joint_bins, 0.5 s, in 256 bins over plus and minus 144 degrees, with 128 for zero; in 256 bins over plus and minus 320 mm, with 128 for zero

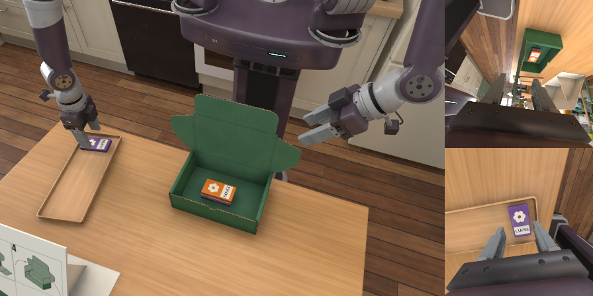R joints 33 64 6 99 -1 12 -136, 387 -403 60, -1 0 -100, -97 -22 1, 58. L joints 29 13 38 110 47 51 -159, 331 191 260, 1 -64 -76, 100 1 1, 54. Torso joints 865. Base. Camera 813 163 741, -59 -21 -78, -35 94 1

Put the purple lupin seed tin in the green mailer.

128 132 129 125 128 126 128 158 128 128 128 128 128 128 128 145 128 128 128 128
